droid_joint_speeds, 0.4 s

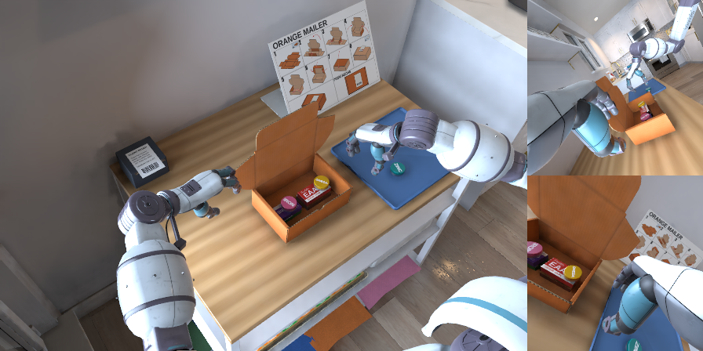R joints 38 41 -30 122 23 -84 42, 629 -212 912, 1 0 -100, 100 -1 1, 70, tips 21 13 153, 30 103 154, 6 103 155. L joints 57 50 -36 87 120 -68 -71, 706 232 1004, 8 -49 -87, -12 86 -50, 55, tips 21 -21 153, 30 -95 155, 6 -96 154. Torso joints 519. Base. Camera 102 579 1996, 48 -38 -79, -61 -80 1

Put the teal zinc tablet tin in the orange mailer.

[-0.51, 0.47, 0.38, 0.04, 0.25, 0.50, -0.08, 0.41, 0.000, 0.000, 0.000, 0.000, 0.000, 0.000, 0.000, 0.000, 0.000, 0.00, 0.00, 0.00, 0.00, 0.00, 0.00, 0.00, 0.54, 0.000, 0.000, 0.000, 0.000, 0.000, 0.000, 0.000, 0.000, 0.000, 0.000, 0.000, 0.000, 0.000]
